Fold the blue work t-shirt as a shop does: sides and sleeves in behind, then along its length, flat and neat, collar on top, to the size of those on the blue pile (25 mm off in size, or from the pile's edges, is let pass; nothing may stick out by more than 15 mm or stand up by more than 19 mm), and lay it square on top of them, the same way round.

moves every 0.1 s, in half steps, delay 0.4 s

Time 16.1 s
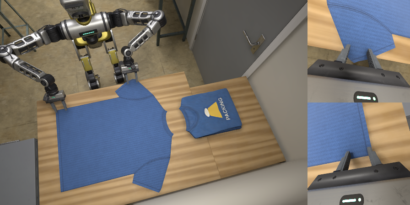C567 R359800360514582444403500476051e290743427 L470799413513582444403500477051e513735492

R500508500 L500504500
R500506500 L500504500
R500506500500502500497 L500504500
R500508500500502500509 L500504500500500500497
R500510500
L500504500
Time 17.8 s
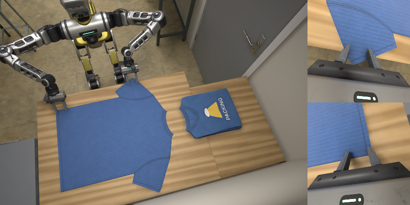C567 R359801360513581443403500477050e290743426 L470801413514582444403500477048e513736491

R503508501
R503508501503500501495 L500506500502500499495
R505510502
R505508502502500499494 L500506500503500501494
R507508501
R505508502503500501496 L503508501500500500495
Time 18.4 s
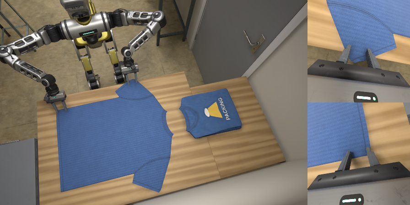C567 R359801361513582444403500477040e290743426 L470801413514582444403500476041e513736491

R505510502 L503508501500500500500
R505510502502498499494 L501508502503500501495
R508508503
R508510503503500501495 L500506500502500499494
R508510503
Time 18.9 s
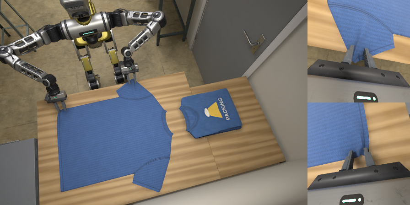C567 R360801361513582444403500477030e291743426 L470801413513581443403500477030e513736492

R505510502502500499495 L500508500503498501495
R505510502
R505508502503500501495 L503508501502500499495
R508510503
R508510503502500499495 L501506502503500501495
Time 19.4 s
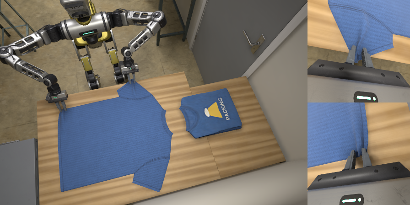C567 R362801361513581444403500477015e292743425 L470801413514582444403500476015e513736491

R508508503502500499495 L501506502503500501495
R506508504
R505508502
L503508501
L502508499502500499490
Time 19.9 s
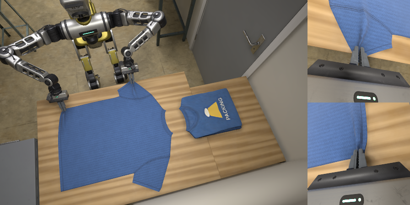C567 R363801361513581443403500477003e293743424 L470801413513582444403500477005e513736492

hold
L501506502
R501510502
hold
hold
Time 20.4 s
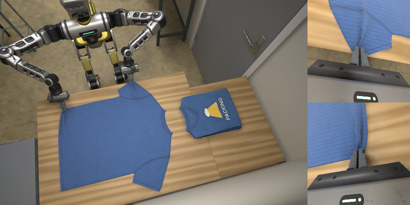C567 R363801362513582444403500477003e293742424 L470801413513582444403500477004e513736491

R503506501 L502504499503498501500
R503502501504498500500 L502500499
R502498499505498502500 L502494499503500501500
R501494497505500502500 L501488497503500501500
R501490497506500499500 L500484496503500501500
R500486496506500499500 L499482494504500500500
R500484496507498501500 L501480493504500500500
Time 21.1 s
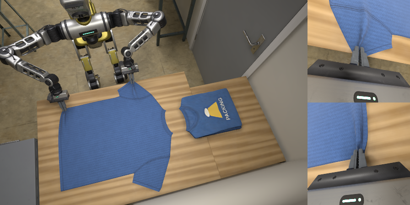C567 R364801362513582445403500476003e293742424 L470801413513582445403500476004e513736491

R501484493508498503500 L503476492505500502500
R500482491508500503500 L504472489507500501500
R500480491510500502500 L503470488507500501500
R501478488512500503500 L502468484510498502500
R504476483514500503500 L505460481512500503500
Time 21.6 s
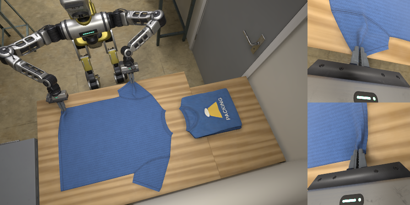C567 R364797360512586451403500476003e295740423 L471795411512585448403499476004e512734491

R502474480515500504500 L506454473514500503500e480474480
R503474477515500504500 L506452469514500503500e476472475
R504476474517500504500 L505454467515500504500
R503478472518500505500 L507456466515500504500
R504480474515500504500 L507460466514500503500
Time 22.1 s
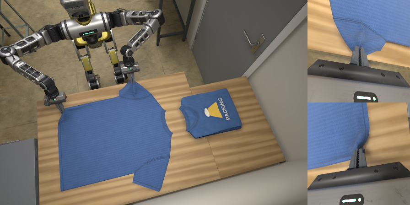C567 R364791356510592461403500476003e300737420 L472785406510590457403500476004e509729488

R503484477512500503500 L507464466514500503500
R500488476512500503500 L507468466514500503500
R502488475512500503500 L509470466512500503500
R503490477511502504500 L509472466512500501500
R503492477511502504500 L507474466512500501500
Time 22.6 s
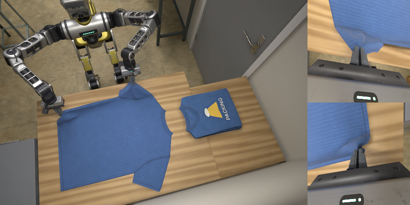C567 R365785350507596475403500476003e309734416 L474774398507595469403500476004e503725480

R502494480508500503500 L506480469510500502500
R503494481507500501500 L507482471510500502500
R502494484507500501500 L506484473507500501500
R502498484505500502500 L505488476507500501500
R502500490503500503500 L503492488
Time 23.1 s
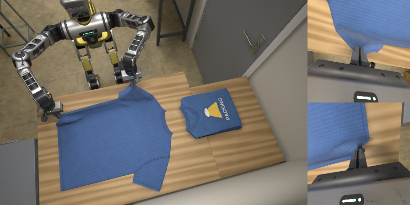C567 R366782343503599486403500476003e324735410 L476766388504598482403500476004e491724467

hold
hold
hold
hold
hold
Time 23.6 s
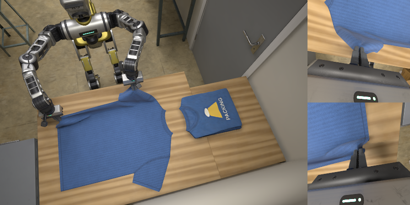C567 R367782340502600491403500476003e331736409 L477763383503599487403500476004e484725460

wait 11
R499500503
R498500505 B502500500
R497500508 B504500500
R498500510 B506500500
R495500513 B507500500
R494500516 B509500500
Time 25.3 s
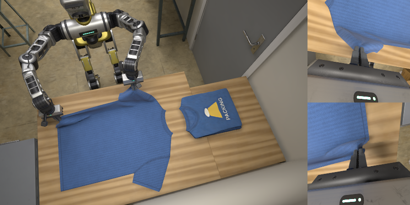C567 R366782341502600491403500476003e331736409 L477763383503599487403500476004e484725460

R493500518502500499500 B510500500
R492500521 B511500500
R492500526 B512500500
R492500526 B514500500
R492500526e471488515 B515500500
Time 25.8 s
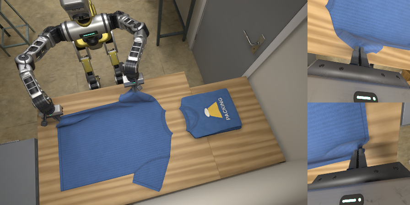C567 R366782340502600491403500476003e326735406 L478763379503599487403500476004e486725456

R490500528 B515500500
R489500531 B515500500
R489500531 B516500500
R489500531 B516500500
R489500531 B516500499
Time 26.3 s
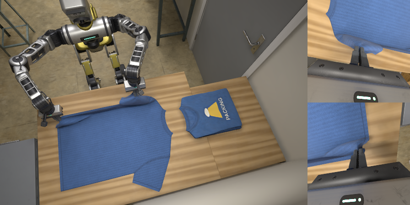C567 R367782340502600491403500476003e320732402 L481763372503599487403500476004e488725449

R489500531 B516500499
R489500529 B516500500
R490500528 B516500500
R492500527 B515500500
R492500526 B513500500
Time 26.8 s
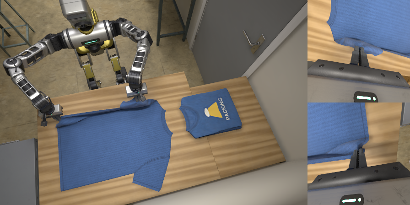C567 R366782341502600491403500476003e315732397 L483763363503599487403500476004e491725440

R491500524 B512500500
R492500521 B512500500
R495500518 B511500500
R495500518 B509500500
R496500515 B507500500
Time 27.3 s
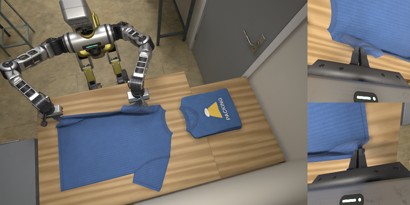C567 R366782341502600491403500476003e312733394 L486763357503599487403500476004e493725434

R496500511 B505500500
R497500508 B504500500
hold
hold
hold
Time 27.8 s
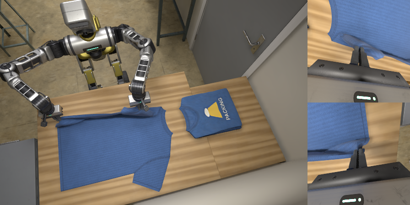C567 R366782340502600491403500476003e309733391 L487763352503599487403500476004e495725429

hold
R500500500
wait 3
R502500504 L502500505 B501500499
R501500508 L501500513 B504500496
R501500513500498500500 L501500517500498500500 B507500494
R500500515 L501500522 B510500491
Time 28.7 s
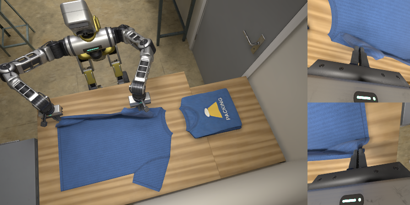C567 R366782340502600491403500476003e309733391 L487763351503599487403500476004e495725428

R504500518500498500500 L504500529500498500500 B512500489
R507500521500496500500 L504500535500496500500 B513500488
R510500522 L508500538 B514500488
R510500524500496500500 L510498539500496500500 B514500487
R511500521500494500500 L511500541502496499500 B514500487
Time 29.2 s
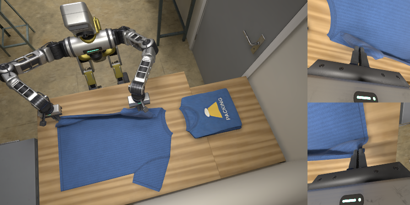C567 R365782341502600491403500477003e307734390 L486763350503599487403500478004e500723427

R512500519 L511500541502496499500 B514499488
R513500516500496500500 L512500536501496502500 B512499489
R515500513 L514500531501494502500 B510500490
R514498511500496500500 L514498527 B508500493
R514500507501496502500 L513500520500496500500 B505500496
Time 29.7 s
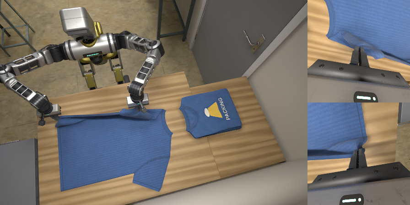C567 R364782341502600491402500478003e304733388 L485763350503599487402500479004e509722423

R512502501501496502500 L510500513 B502500498
R511500500 L508500509
R506498499499498498500 L506500508502498499500 B501500499
R504500500 L506500508 B502500498
R502500504 L504500509 B503500497
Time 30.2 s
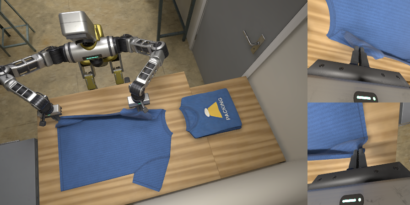C567 R365782341502600491403500477003e304733386 L486763350502599487403499477004e513722423

R503500507 L503500512 B504500496
R503500507500498500500 L501500513499498498500 B505500496
R503500507 L502500514 B506500495
R505500511 L505500517500498500500 B507500494
R506500513501498502500 L504500520 B507500493
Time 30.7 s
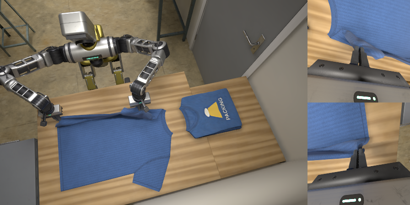C567 R366782341502600491403500477003e304733386 L487763351503599487403500477004e515723423

R506500513 L505500522500498500500 B508500493
R506500513500496500500 L506498524500498500500 B508500493
R508500514 L507500525501496502500 B509500492
R509500516500498500500 L508500527 B509500491
R509500516500496500500 L508500529500498500500e513498525 B510500491
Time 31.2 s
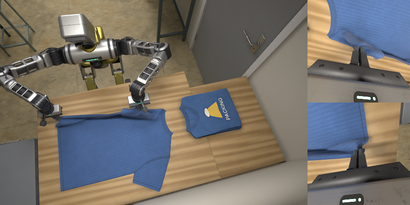C567 R365782341502600491403500477003e304732385 L486763351503599487403500477004e517723421

R509500516 L508500529500496500500 B510500491
R509500516500496500500 L509500531502496499500 B511500491
R511500515 L509500531502496499500 B511500490
R511500515500496500500 L509500531 B511500490
R512500517 L510500533500496500500 B510500490
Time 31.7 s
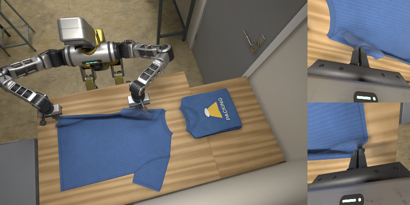C567 R365782341502600491403500477003e302732383 L486763351502599487403499477004e522724418

R512500517500496500500 L512498532500496500500 B510500491
R511500515500496500500 L512500532500496500500 B510500491
R511500515502496499500e505490502 L509500531 B511500491
R511500515502496499500 L509500531500496500500 B510500491
R510500513500496500500 L510500528 B510500491
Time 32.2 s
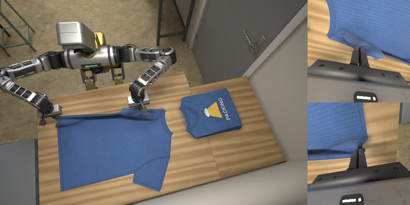C567 R365782342502600491403500478003e301731381 L486763351503599487403499478004e526726415

R510500513 L509500526502496499500 B509500491
R511500510500496500500 L509500526502496499500 B508500492
R511500510500496500500 L509500526 B508500493
R509500511500496500500 L509500525500496500500 B507500494
R508500508 L509500520 B507500494
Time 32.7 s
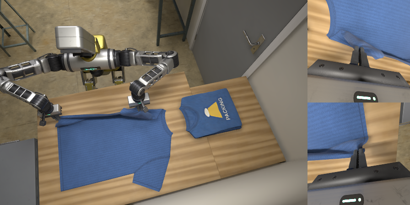C567 R365782341502600491403500478003e300730380 L486763350503599487403500478004e529729411

R508498508500498500500 L506498519500498500500 B506499495
R507500506 L506500515500498500500e505500515 B505499496
R507500506500498500500 L506500513 B504500496
R506500504 L506500513500498500500 B503501497
R505500502501498502500 L506500508 B502500498
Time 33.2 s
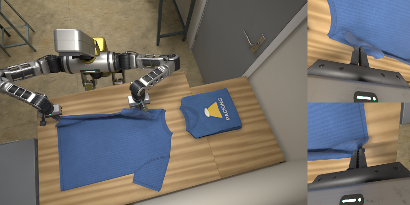C567 R365782341503600491403500477003e299729378 L487763351503599487403500477004e531731409

R504500500 L504500505
R502500499500498500500 L502500504
R502500499 L503500503500498500500
hold
hold
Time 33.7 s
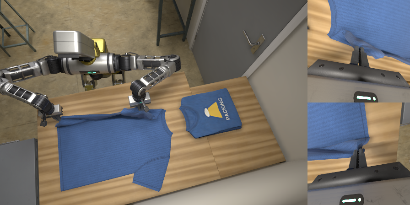C567 R366782341502600491403500477003e300728377 L487763351503599487403499477004e532733409

hold
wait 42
L500500509502500499500
L499500518504500500500
L498498525504500500500
L497498528505500502500
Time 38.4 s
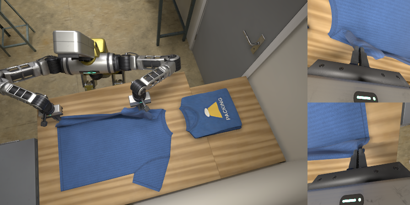C567 R366782341502600491403500476003e300729377 L487763352503599487403499476004e532733409

L497498532507500501500
L496500535507500501500
L494500537507500501500
L494502537509502500500
L496504535509500500500
